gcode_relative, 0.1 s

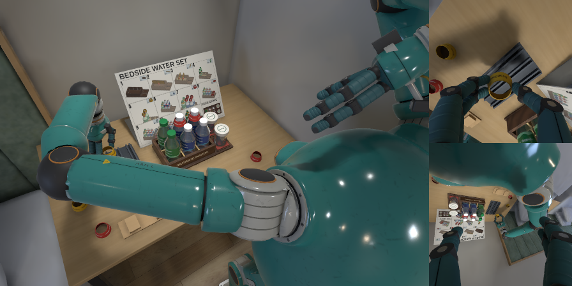R 107 92 525, 33 54 -78, -59 76 28, 126, tips 0 -75 146, 12 74 147, -12 74 147. L 491 489 120, 1 -1 -100, 82 -58 1, 36, tips 0 27 145, 12 -25 146, -12 -27 146. Base. Camera -110 411 775, 58 -32 -75, -39 -92 9

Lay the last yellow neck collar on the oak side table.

T2 G91 G1 X-2.5 Y17.0 Z-15.7 A0.0 B0.0 C0.0 S20.8
